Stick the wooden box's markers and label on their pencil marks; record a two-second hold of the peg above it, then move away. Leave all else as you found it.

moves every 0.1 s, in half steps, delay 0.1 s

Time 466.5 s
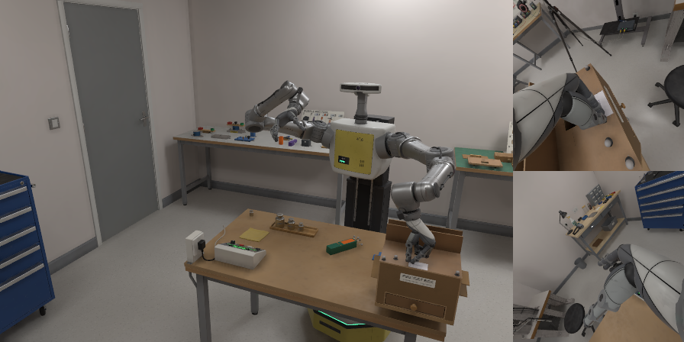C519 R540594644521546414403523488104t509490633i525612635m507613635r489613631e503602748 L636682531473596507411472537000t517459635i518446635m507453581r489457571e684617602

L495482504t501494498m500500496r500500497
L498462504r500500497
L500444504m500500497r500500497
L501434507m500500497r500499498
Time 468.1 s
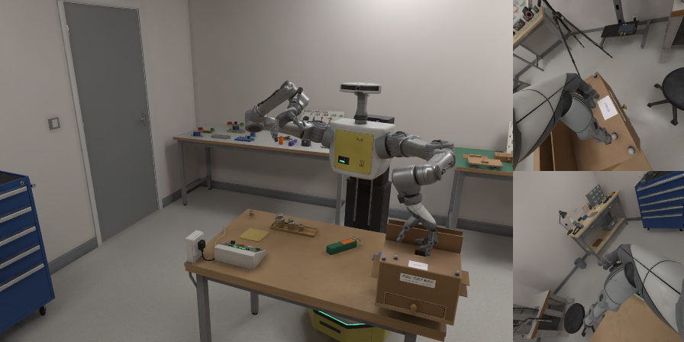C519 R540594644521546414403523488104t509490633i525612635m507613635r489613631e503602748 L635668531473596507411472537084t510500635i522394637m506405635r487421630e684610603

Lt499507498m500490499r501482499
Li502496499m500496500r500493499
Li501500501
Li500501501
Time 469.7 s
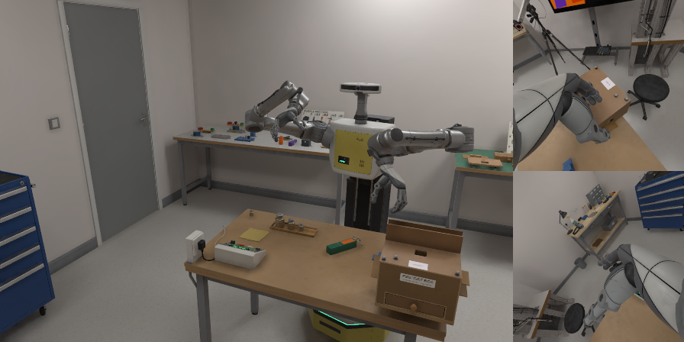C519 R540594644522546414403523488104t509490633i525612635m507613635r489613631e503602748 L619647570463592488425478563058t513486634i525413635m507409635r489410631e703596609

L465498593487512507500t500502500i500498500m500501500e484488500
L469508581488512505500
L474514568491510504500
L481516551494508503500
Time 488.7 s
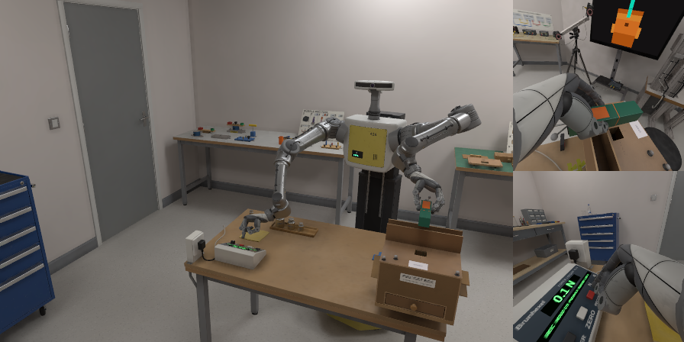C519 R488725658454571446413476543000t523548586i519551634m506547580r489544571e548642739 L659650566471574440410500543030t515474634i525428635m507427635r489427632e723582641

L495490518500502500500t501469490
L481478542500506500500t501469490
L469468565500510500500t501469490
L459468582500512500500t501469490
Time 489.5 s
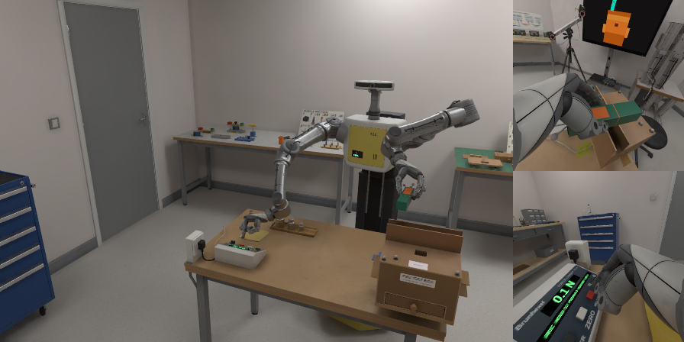C519 R488725658454571446413476543000t523548586i519551634m506547580r489544571e548642739 L648644589464574443415500553030t515474634i525428635m507427635r489427631e722577643

L454530591500514500500t501469490
L456540588501512498500t501469490
L458550584503512499500t501469490
L460556581502514501500t501469490
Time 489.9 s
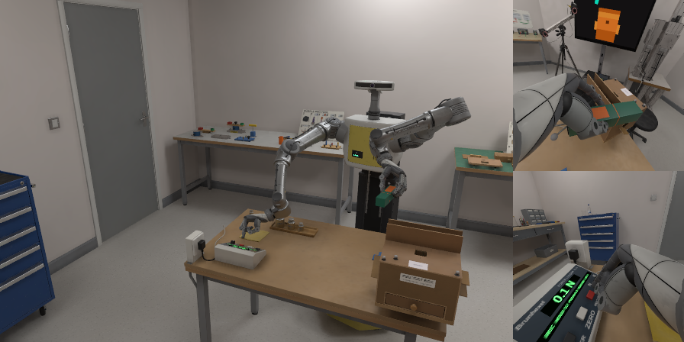C519 R488725658454571446413476543000t523548586i519551634m506547580r489544571e548642739 L637651609459574446421501561030t515474634i525428635m507427635r489427631e711575643

L464562574500514500500t501469490e424522492
L466568570500514500500t501469490e419528494
L468572567502514501500t501469490e418538496
L470576563502514501500t501469490
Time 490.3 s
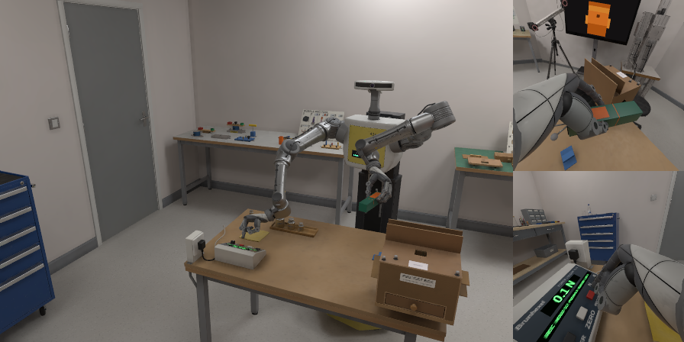C519 R488725658454571446413476543000t523548586i519551634m506547580r489544571e548642739 L629665625454574451428501569030t515474634i525428635m507427635r489427631e694580642

L473580561501514498500t501469490
L475582557500512500500t501469490
L475582553500512500500t501469490
L476586551500514500500t501469490
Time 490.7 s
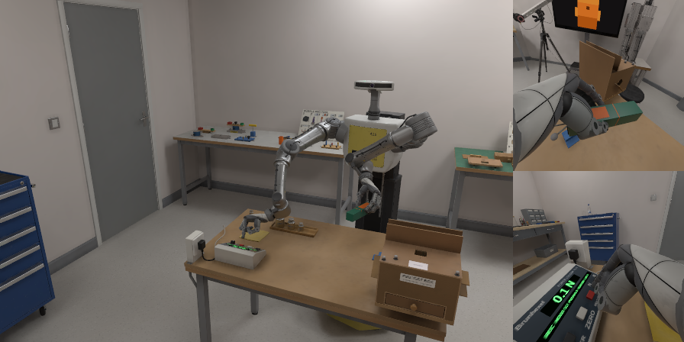C519 R488725658454571446413476543000t523548586i519551634m506547580r489544571e548642739 L622683638449574456435501576030t515474634i525428635m507427635r489427631e677592641

L477586549502514501500t501469490
L481588547502514501500t501469490
R502496501 L482590545500514500500t501469490e446582516
L481592542500514500500t501469490e447578521
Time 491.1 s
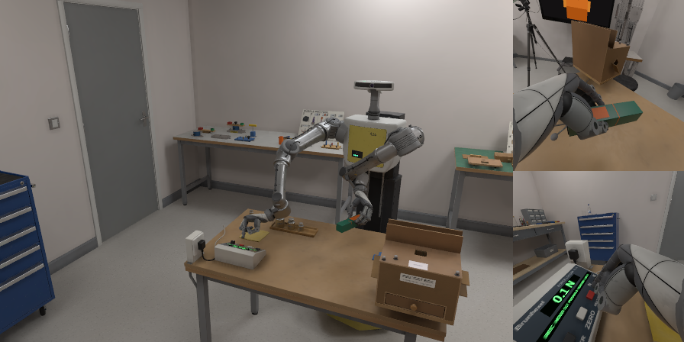C519 R488725658454571446413476543000t523548586i519551634m506547580r489544571e548642739 L616703649445574462443500582030t515474634i525428635m507427635r489427631e662609643

L484586537500512500500t501469490
L487576532500510500500t501469490
L491562525500508500500t501469490
L495546518502506501500t501469490
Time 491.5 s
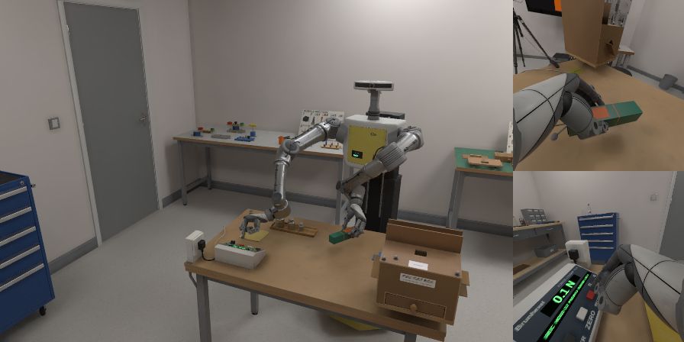C519 R487725658454571446413476543000t523548586i519551634m506547580r489544571e548642739 L612723657442574466451501587030t515474634i525428635m507427635r489427631e652626648

L499536511502504501500t501469490
L501532507500504500500t501469490
L502530505t501469490
L501524503t501469490
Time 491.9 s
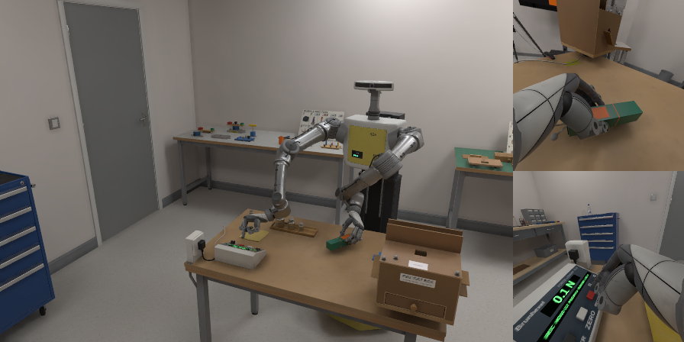C519 R487725658454571446413476543000t523548586i519551634m506547580r489544571e548642739 L611733660440574469454500589030t515474634i525428635m507427635r489427631e650634650

L502518501t501469490
L503514499t501469490
L504508502t501469490
Lt500469490
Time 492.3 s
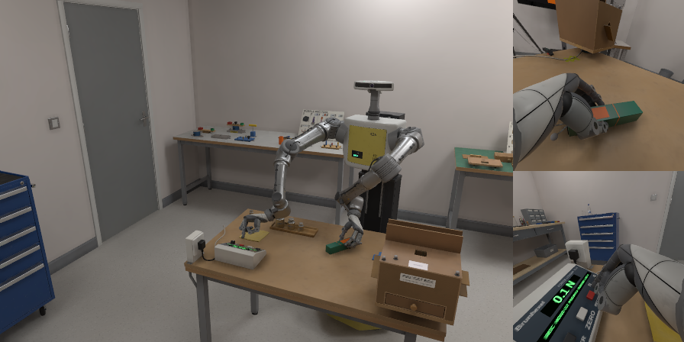C519 R487725658454571446413476543000t523548586i519551634m506547580r489544571e548642739 L610738660440574469454500589030t515474634i525428635m507427635r489427631e650639651

L502498501t500469490
Lt500469490
Lt500469490
Lt500469490
Lt500469490
L503498499t500469490
Lt500469490r501504499
Lt500469490
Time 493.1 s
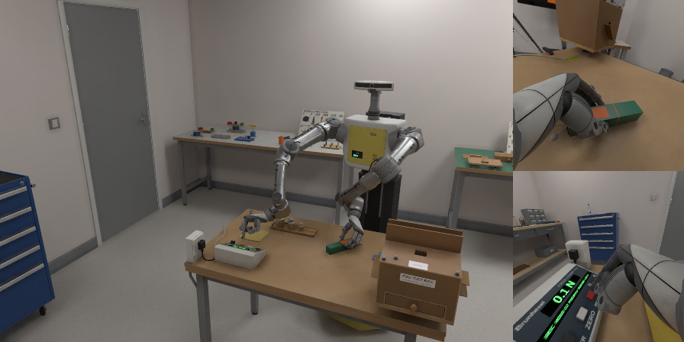C519 R487725658454571446413476543000t523548586i519551634m506547580r489544571e548642739 L611738660440574469454500589030t515474634i525428635m507427635r489427631e650639651

Lt500469490
Lt500469490
L502500501t500476493i498513496m500507498r500503499
Lt500492498i499504499m500503499r500501500
Lt500501500i500499500m500499500r500499500
hold
Li500499500m500499500r500499500
Lt500500499m500499500r500499500
Lt500502500i500497500m500497500r500497500
Lt499505500i500493500m500494500r500493500
Lt499508500i500491500m500491500r500491500
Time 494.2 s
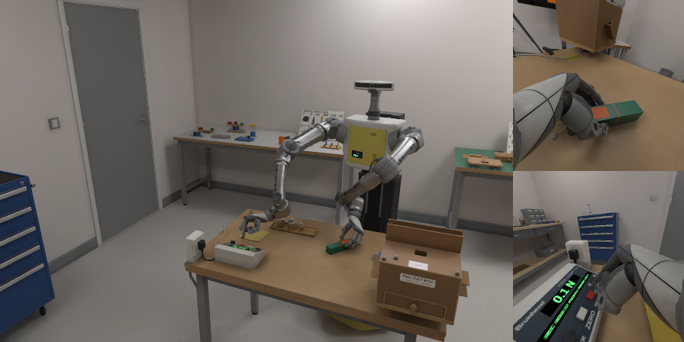C519 R487725658454571446413476543000t523548586i519551634m506547580r489544571e548642739 L611738660440574469454500589036t514477634i525425636m507425635r489425631e650639650

Lt499508500i500490500m500490500r499490500
hold
hold
hold
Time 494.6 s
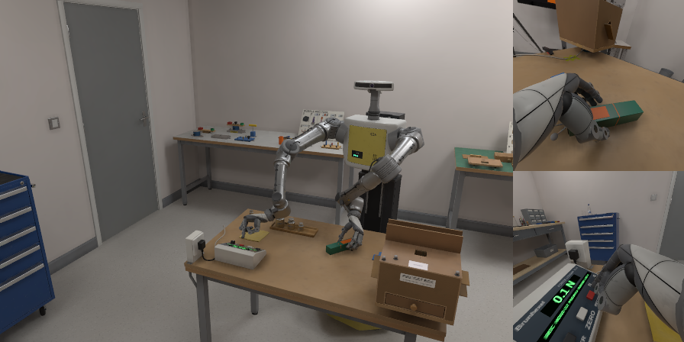C519 R487725658454571446413476543000t523548586i519551634m506547580r489544571e548642739 L611738660440574469454500589056t513486634i525413636m507413635r489413631e650639650

hold
R502500501 L502496501
R498518495 L502490501
R497534489 L504482502
R498530492 L511464506
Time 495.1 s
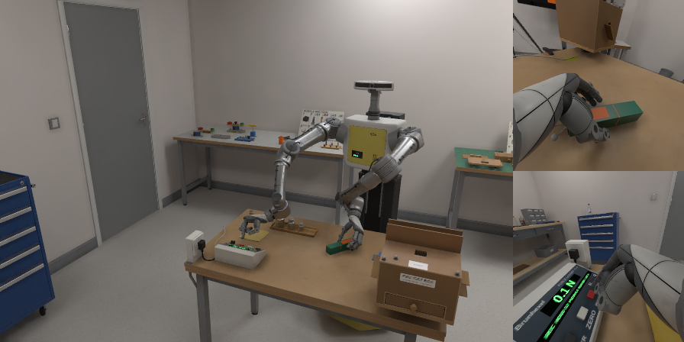C519 R487727658454571446413476543000t523548586i519551634m506547580r489544571e549644738 L611737660440574469454500589058t513486634i525413636m507412635r488412631e650638650

R500516496 L518448508
R501508498 L525436514
R503506499 L525428514
L512424502
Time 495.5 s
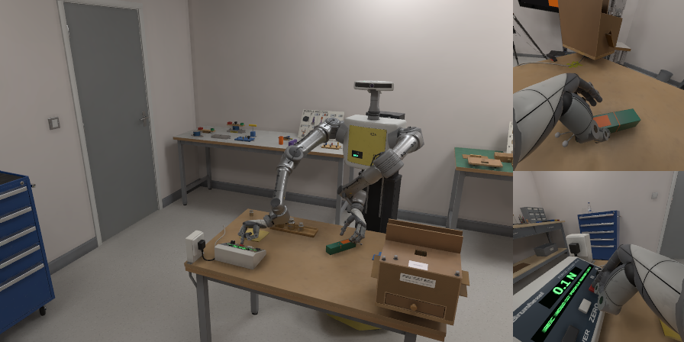C519 R486732656454571446413476543000t523548586i519551634m506547580r489544571e553650736 L614727662440574469455500589058t513486634i525413636m507412635r488412631e651631648

L499424490
R503490504 L491412484
R506478510 L490400481
R507464516 L491392484e536398497
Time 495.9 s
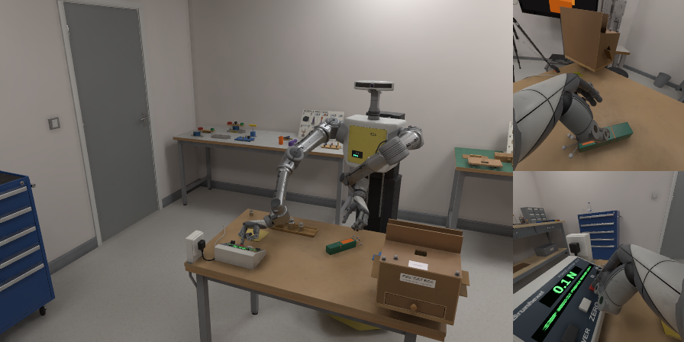C519 R486732656454571446413476543000t523548586i519551634m506547580r489544571e553650736 L615709660440574469454500589058t513486634i525413636m507412635r488412631e655615646

R509456516 L493392484
R508470511 L493392487
R503488504 L494392485
L494392485
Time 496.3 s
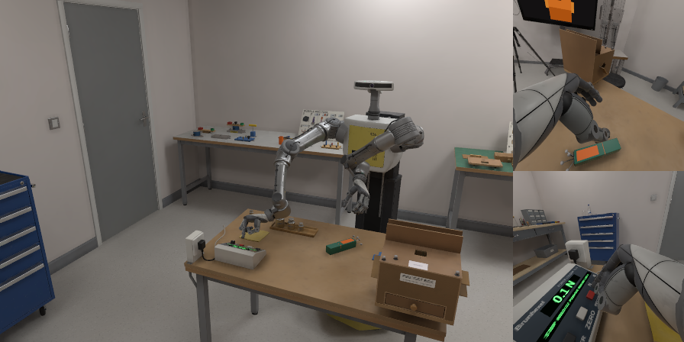C519 R488725658454571446413476543000t523548586i519551634m506547580r489544571e548642739 L613686656440574469454500589058t513486634i525413636m507412635r488412631e665593646

L493392487e559420512
L494392490e559426517
L497394494e559436517
R503496504 L497402496
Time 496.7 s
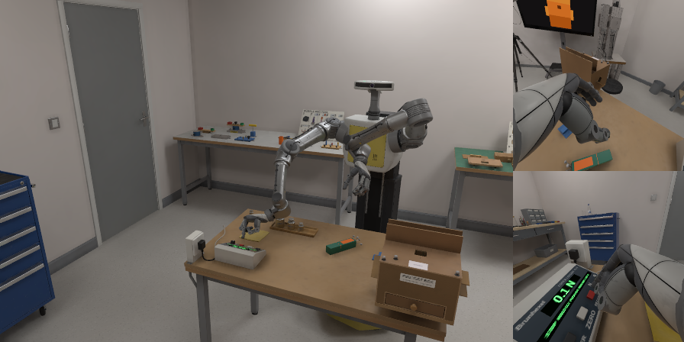C519 R488725658454571446413476543000t523548586i519551634m506547580r489544571e548642739 L611662653440574469454500589058t513486634i525413636m507412635r488412631e678575649

L497416496
L499434497
L501452498
L500474500
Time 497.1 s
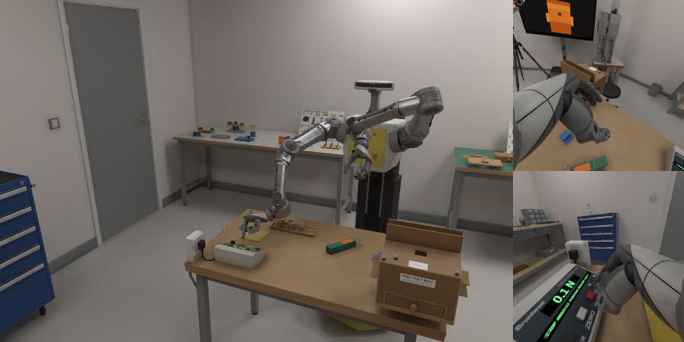C519 R488725658454571446413476543000t523548586i519551634m506547580r489544571e548642739 L611643652440574469454500589058t513486634i525413636m507412635r488412631e689565652

hold
hold
hold
hold
hold
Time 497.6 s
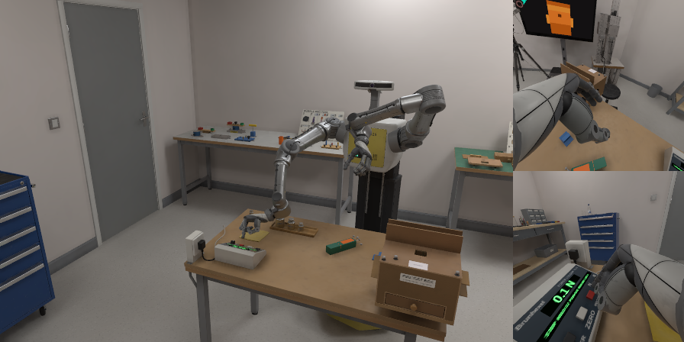C519 R488725658454571446413476543000t523548586i519551634m506547580r489544571e548642739 L611640652440574469454500589058t513486634i525413636m507412635r488412631e691564652

hold
R502498501
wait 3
R501478528498508499500 Lt500503500i500497500m499497500r500496500
R500460555495514497500 Lt499506500i500493500m499493500r500493500
R498450574490518497500 Lt499509500i500491500m500491500r500491500
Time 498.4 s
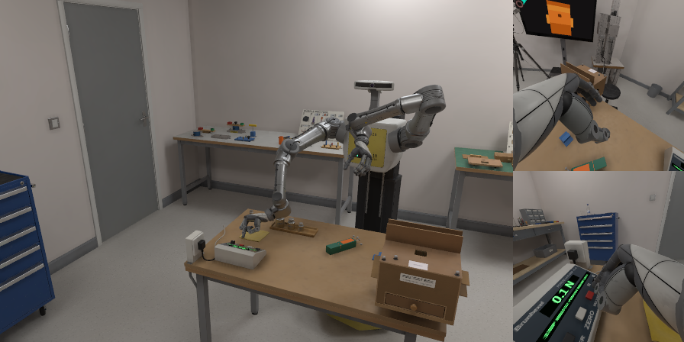C519 R488724660453571447414477545000t523548586i519551634m506547580r489544571e547640740 L611640652440574469454500589059t512487634i525412636m507412635r488411631e691564652

R496448589489522496500 Lt498510500i500490500m500490500r500490500
R493448595489522494500 Lt498510500i500490500m500490500r500489500
R495454596489522494500 Lt498510500i500489500m500489500r500489500
R495456596489524494500 Lt498510499i500490499m500489500r500490500
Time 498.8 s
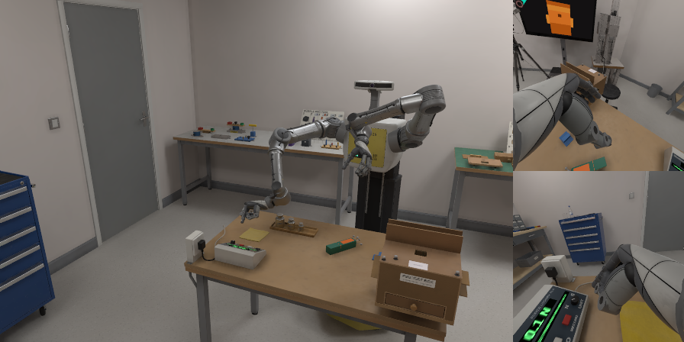C519 R486713679448568448421483559000t523548586i519551634m506547580r489544571e537627752 L611640652440574469454500589084t510499634i525399636m506399635r488398632e691564652

R494458597489524494500 Lt499508499i500495500m500492500r500492500
R496458598489522494500 L504498502i500496499
R496458598491522495500
R496460587490522497500
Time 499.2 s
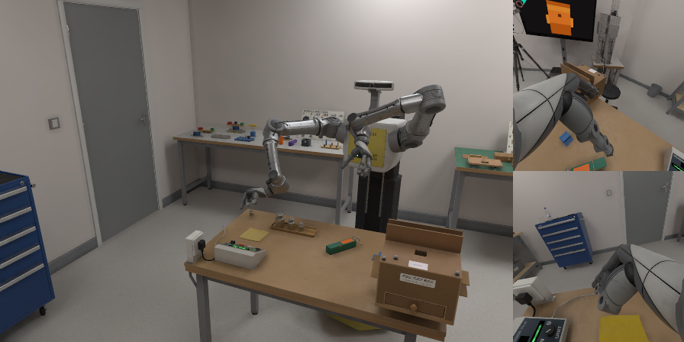C519 R485704700442566452431492572000t523548586i519551634m506547580r489544571e529617768 L611640652440574469454500589104t509510633i525388635m506388635r488387632e691564652

R496466573492518498500 Li500497499
R498472558495514497500
R499478543495512497500
R501486523
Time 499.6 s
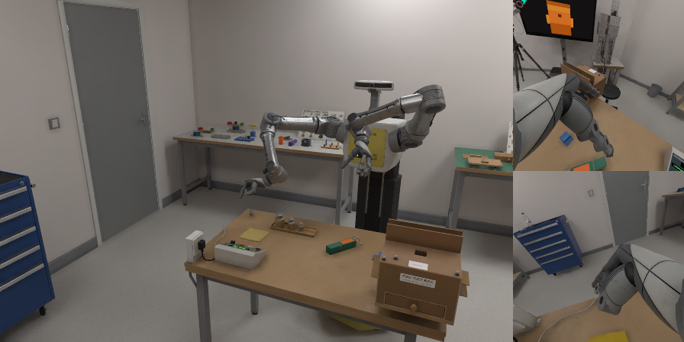C519 R484696716438564456441499581000t523548586i519551634m506547580r489544571e526611781 L611640652440574469454500589104t509511633i525391636m506388635r488386632e691564652

hold
hold
hold
hold
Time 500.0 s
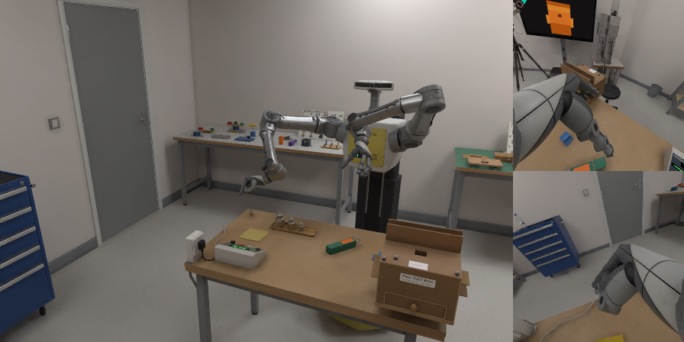C519 R484695719437564456443500582000t523548586i519551634m506547580r489544571e526609783 L611640652440574469454500589104t509511633i525390636m506388635r488386632e691564652

hold
R503498499
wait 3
Rt500500502i499504501m500500501
Rt498499517i499519504m500501512r500499505
Rt493482541i501539505m499512535r499501526
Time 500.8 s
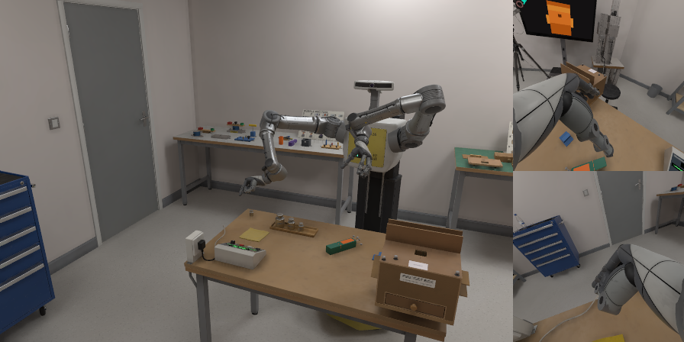C519 R484695719437564457443500582000t523548587i519552634m506547580r489544571e526610783 L611640652440574469454500589104t509511633i525390636m506388635r488386632e691564652

Rt488453543i505552500m499543549r498529553
Rt489449526i505544496m500556539r498559551
Rt493462505i505524495m501544516r500558528
Ri503511497m501526502r501538505
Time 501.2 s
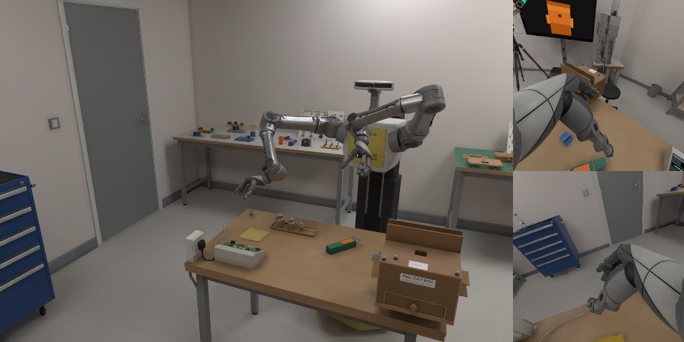C519 R484695719437564457443500582071t511506635i522601638m505586633r487572627e526610783 L611640652440574469454500589104t509511633i525390636m506388635r488386632e691564652

Rt499494498r501518499
hold
Rm500502500
hold
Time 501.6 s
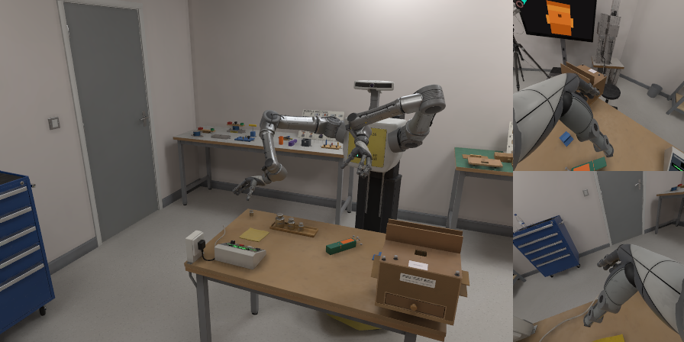C519 R484695719437564457443500582104t509491633i525609636m506612635r488612632e526610783 L611640652440574469454500589104t509511633i525390636m506388635r488386632e691564652

hold
hold
hold
hold
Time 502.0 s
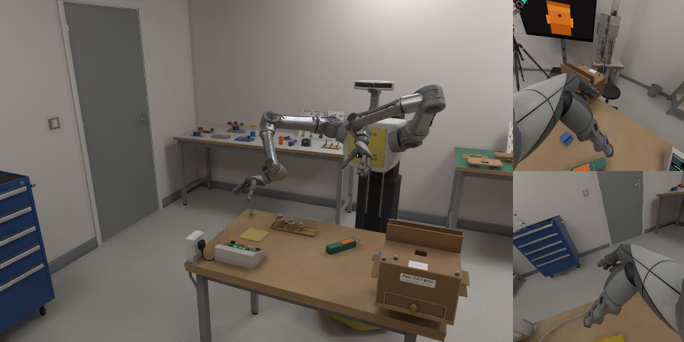C519 R484695719437564457443500582104t509490633i525609636m506612635r488613632e526610783 L611640652440574469454500589104t509511633i525390636m506388635r488386632e691564652

hold
hold
hold
hold
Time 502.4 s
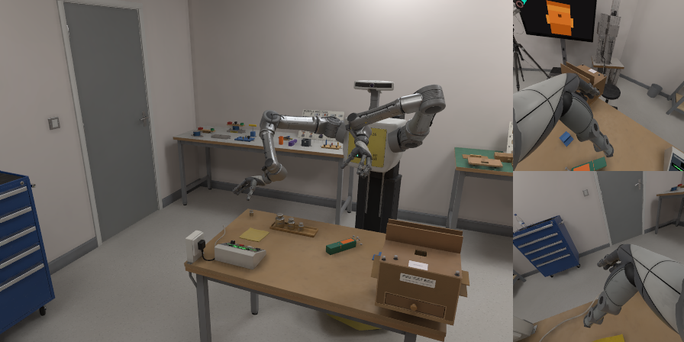C519 R484695719437564457443500582104t509490633i525609636m506612635r488613632e526610783 L611640652440574469454500589104t509511633i525390636m506388635r488386632e691564652

done
